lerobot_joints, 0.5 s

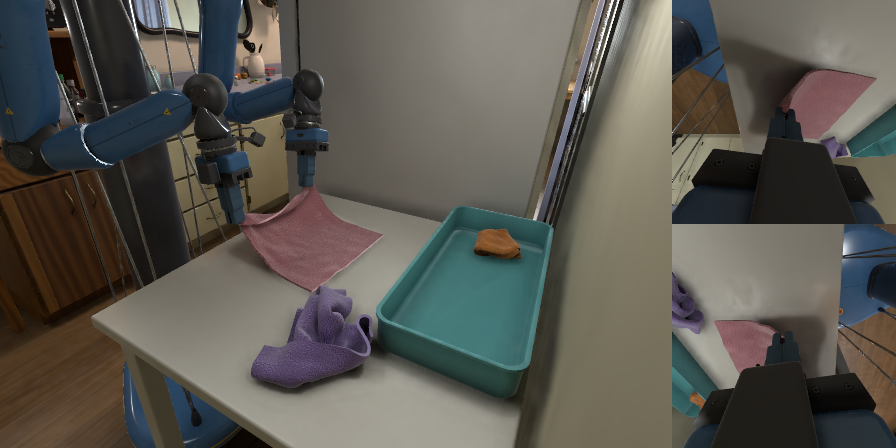R joints -36 -16 129 -6 -105 124, 314 -75 904, 16 0 -99, -99 1 -16, 4. L joints 2 -23 132 18 -100 91, 316 157 903, 15 -30 -94, 99 0 16, 4. Torso joints 732. Base. Camera 824 -530 1218, -47 76 -45, 85 53 0
{"right_j1.pos": -35.5, "right_j2.pos": -16.0, "right_j3.pos": 128.5, "right_j4.pos": -5.8, "right_j5.pos": -105.1, "right_j6.pos": 124.0, "right_grip.pos": 5, "left_j1.pos": 2.3, "left_j2.pos": -23.5, "left_j3.pos": 131.9, "left_j4.pos": 18.0, "left_j5.pos": -99.6, "left_j6.pos": 90.6, "left_grip.pos": 4, "t1.pos": 731.9, "forward.pos": 0.0, "left.pos": 0.0, "turn_left.pos": 0.0}

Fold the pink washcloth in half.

{"right_j1.pos": -36.1, "right_j2.pos": -16.6, "right_j3.pos": 128.2, "right_j4.pos": -5.3, "right_j5.pos": -105.0, "right_j6.pos": 124.8, "right_grip.pos": 7, "left_j1.pos": 2.6, "left_j2.pos": -24.4, "left_j3.pos": 131.6, "left_j4.pos": 18.2, "left_j5.pos": -99.4, "left_j6.pos": 90.3, "left_grip.pos": 4, "t1.pos": 731.9, "forward.pos": -0.1, "left.pos": 0.0, "turn_left.pos": 0.0}
